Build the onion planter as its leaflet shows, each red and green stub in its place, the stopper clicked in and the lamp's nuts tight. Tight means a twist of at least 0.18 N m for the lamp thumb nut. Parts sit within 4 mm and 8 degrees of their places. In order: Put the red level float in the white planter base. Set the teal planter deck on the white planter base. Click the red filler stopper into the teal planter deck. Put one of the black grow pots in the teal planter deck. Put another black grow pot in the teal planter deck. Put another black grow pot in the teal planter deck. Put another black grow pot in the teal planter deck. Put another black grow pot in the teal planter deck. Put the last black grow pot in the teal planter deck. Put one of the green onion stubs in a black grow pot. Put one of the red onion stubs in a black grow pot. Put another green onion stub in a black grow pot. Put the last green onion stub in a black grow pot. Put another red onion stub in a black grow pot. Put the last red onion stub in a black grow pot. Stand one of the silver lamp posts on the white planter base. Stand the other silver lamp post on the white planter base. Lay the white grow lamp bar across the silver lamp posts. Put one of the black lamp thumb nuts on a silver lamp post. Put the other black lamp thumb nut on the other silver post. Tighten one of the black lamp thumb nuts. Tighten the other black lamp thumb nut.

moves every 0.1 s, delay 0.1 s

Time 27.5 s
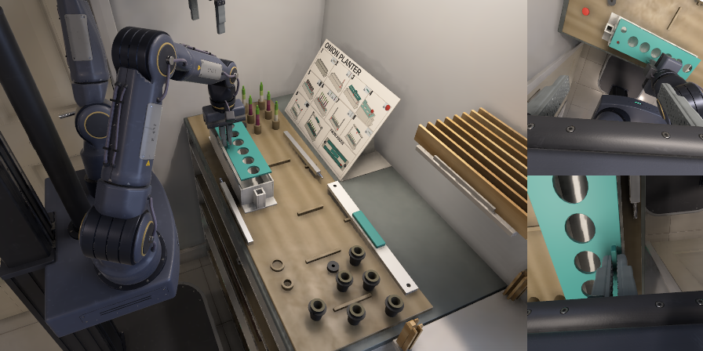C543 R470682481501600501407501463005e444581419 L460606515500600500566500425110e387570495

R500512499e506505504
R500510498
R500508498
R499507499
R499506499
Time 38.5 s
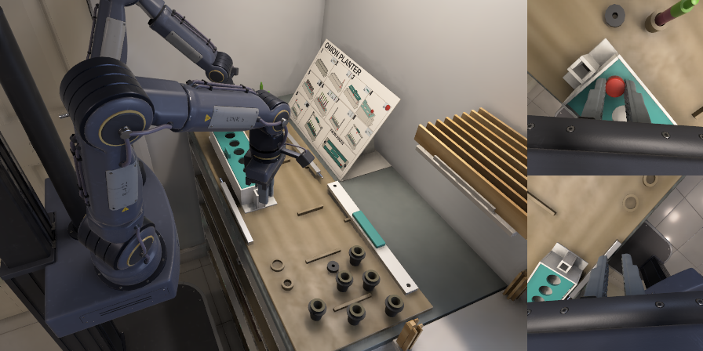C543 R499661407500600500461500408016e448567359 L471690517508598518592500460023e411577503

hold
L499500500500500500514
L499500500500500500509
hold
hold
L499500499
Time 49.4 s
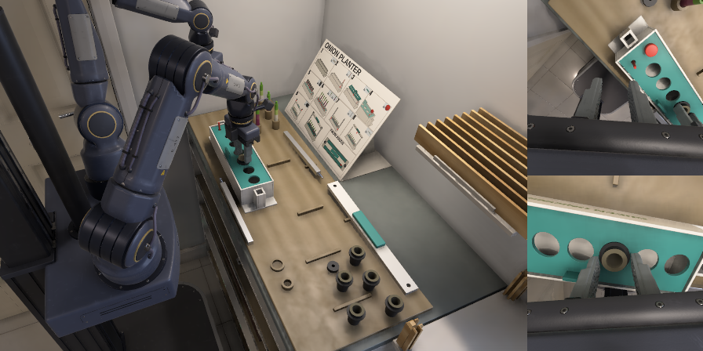C543 R482687475501600501560500420038e460584414 L453659520500600500592500460032e385570495

R513485479 L486499529
R521493467 L489502524
R526498459500500500508 L493504515
R528501455 L497505506
R529501454 L498505501
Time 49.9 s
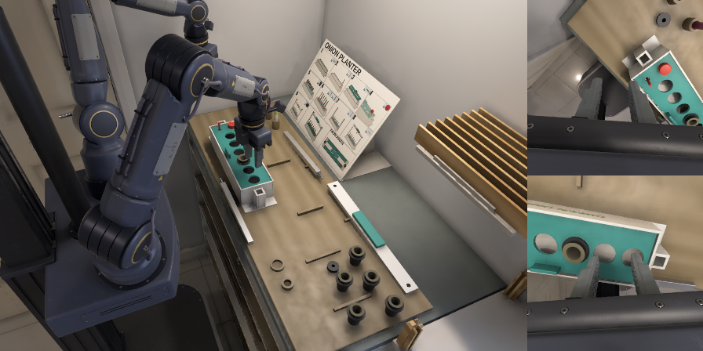C543 R492682460501600501560500420038e463579403 L448660532500600499592500460032e385570496

R530501454
R530500454
R530501454
R530501454
R529501454499499500500
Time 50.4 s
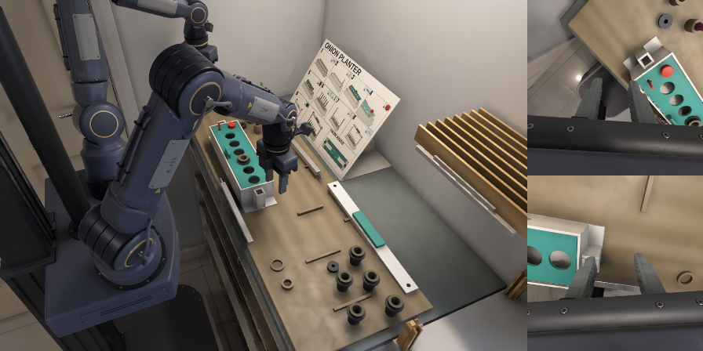C543 R508683436501600501560500420046e468576389 L447661532500600500592500460032e385570496

R529500455
R529500455
R530500454
R529501454
R529501455
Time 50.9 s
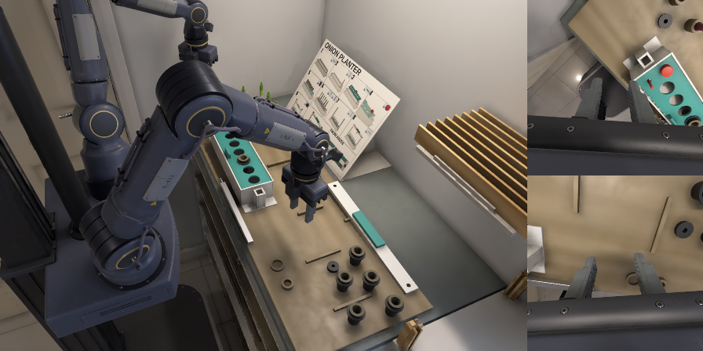C543 R523684413500600500561500421046e472577376 L447661532500600500592500460032e385570496

R530501455
R529501455
R529501455
R528502457
R526504461
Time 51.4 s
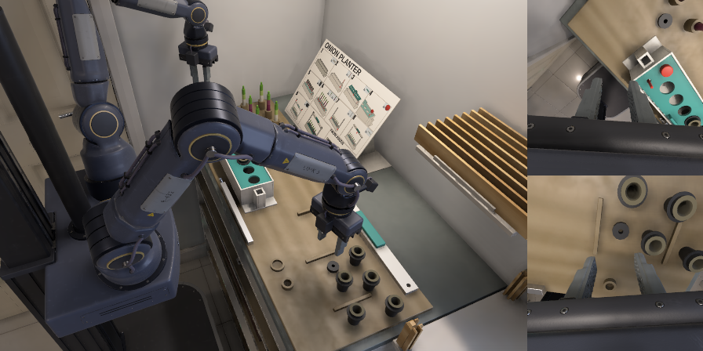C543 R539684389500600500561500421046e477580367 L447661532500600500592500460032e385570496

R519507471
R510512483
R504513492499500500500
R501510497
R500506499500500500500
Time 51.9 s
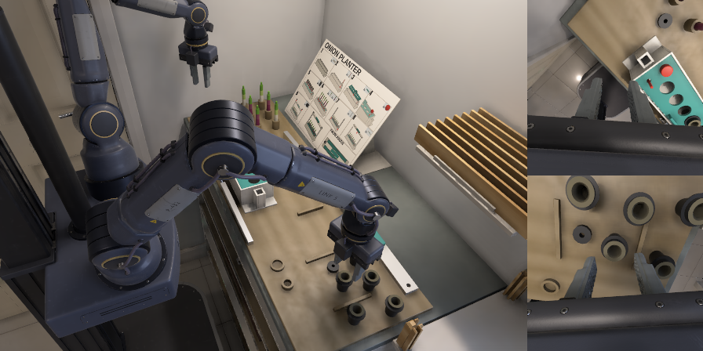C543 R546690378500600500561500421046e483585364 L447661532499600500592500460032e385570496

hold
hold
hold
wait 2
R498499501
hold
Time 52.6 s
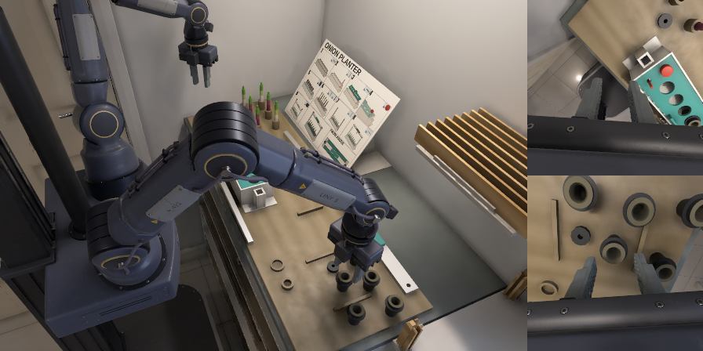C543 R546691378500600500561500421046e484586364 L447661532499600500592500460032e385570496

hold
hold
R500507500
R500514500500499499500
R499516500
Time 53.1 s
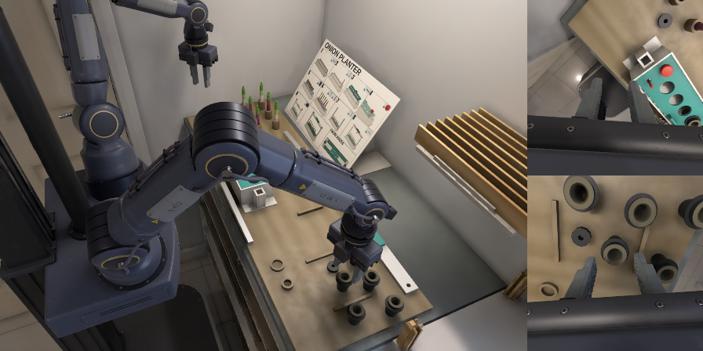C543 R546693379500600500561500421046e484586364 L447661532500600500592500460032e385570496

R498512499
R499509499
R499506499
R499503500
R499501500
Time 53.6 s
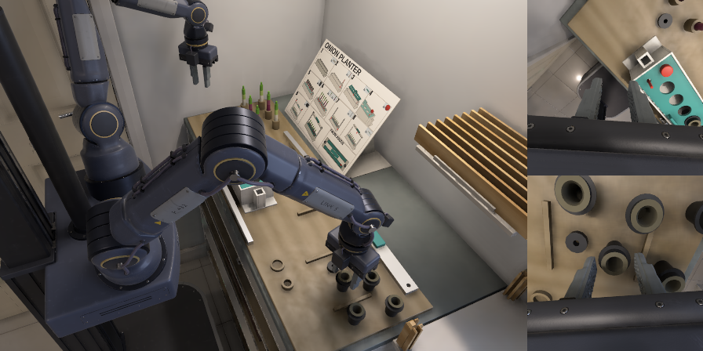C543 R546698378501600500561500421046e487589365 L447661532499600500592500460032e385570496

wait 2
R499499500500500500460
R499499500500500500460
R499499500500500500460
hold
R499499500500500500467
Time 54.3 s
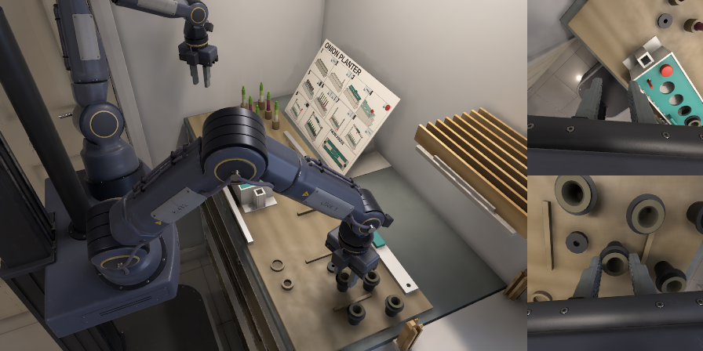C543 R546698379500600500561500421031e487589365 L447661532499600500592500460032e385570496

hold
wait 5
R499490500
R497480503
R491475513
R484477524
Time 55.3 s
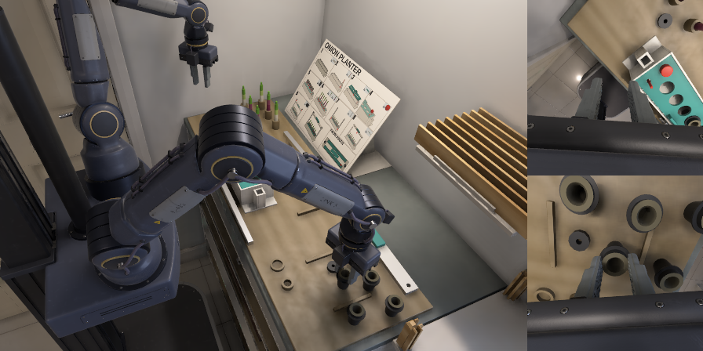C543 R545695379500600500561500421031e485587365 L448661532499600500592500460032e385570496

R477482535
R472487541
R470489545
R471490545
R471489545
